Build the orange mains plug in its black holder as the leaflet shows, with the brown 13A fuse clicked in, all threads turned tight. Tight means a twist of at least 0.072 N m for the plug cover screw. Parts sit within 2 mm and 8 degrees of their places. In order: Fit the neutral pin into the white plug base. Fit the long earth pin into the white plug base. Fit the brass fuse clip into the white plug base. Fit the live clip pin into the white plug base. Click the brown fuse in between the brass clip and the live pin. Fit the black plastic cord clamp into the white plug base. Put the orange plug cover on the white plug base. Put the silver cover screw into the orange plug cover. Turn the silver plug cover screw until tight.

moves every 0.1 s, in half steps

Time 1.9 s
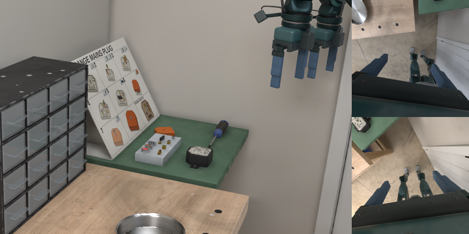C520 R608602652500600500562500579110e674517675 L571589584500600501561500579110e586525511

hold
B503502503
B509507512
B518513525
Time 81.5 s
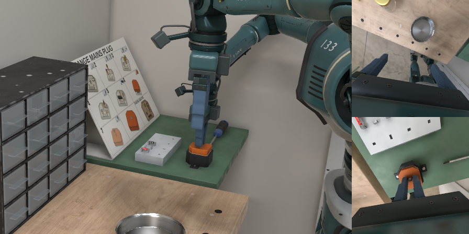C520 R528660648499600500529500596015e578572695 L517589512500600500512500599110e567524457

R500500500502388500500e494490496
R500500500500390498500
R500500500500398498500
R500500500500434500500
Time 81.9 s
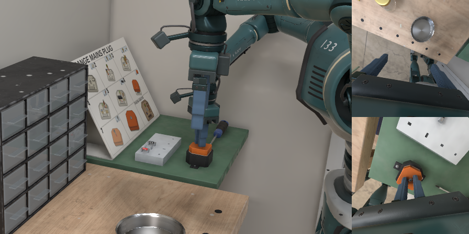C520 R528660648500600500455500589015e577570694 L516589512500600501512500599110e567525457

hold
hold
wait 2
R500502500500500500485
hold
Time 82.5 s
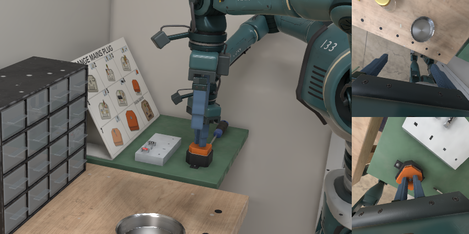C520 R528660648500600500451500587013e578570694 L517589512500600500512500599110e567525457

hold
hold
hold
R500502500
R500504500500508500500
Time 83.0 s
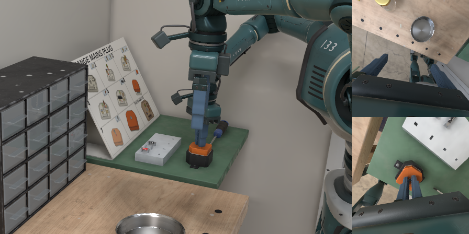C520 R528660648500600500451500587008e577570694 L517589512500600501512500599110e567525457

R500504500500546500500
R500504500500586500500e500504500
R500504500500606500500
R500504500498610500500
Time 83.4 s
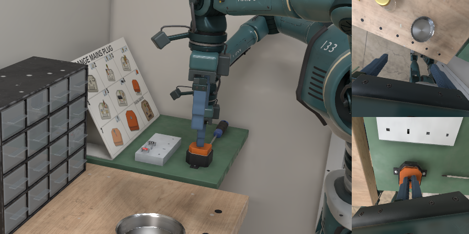C520 R528660648500600500511500599008e578571694 L517589512500600501512500599110e567525457

R500504500498610500500e500504500
R500504500500610500500
R500504500500612500500
R500504500500612502500
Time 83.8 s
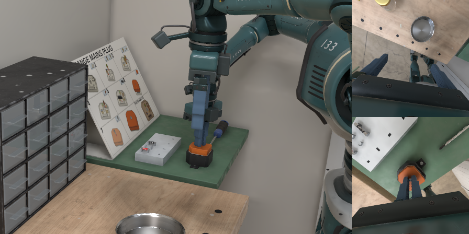C520 R528660647500600500580500560008e578572694 L517589512500600501512500599110e567524457

R500504500500610502500e502504502
R500504500498610500500
R500504500498610500500
R500504500498610500500e502502502
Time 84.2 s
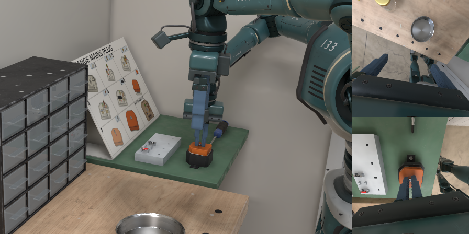C520 R528660647500600500599500484008e579574695 L517589512500600501512500599110e567524457

R500504500500610502500
R500504500500612500500
R500504500498610500500
R500504502498610500500
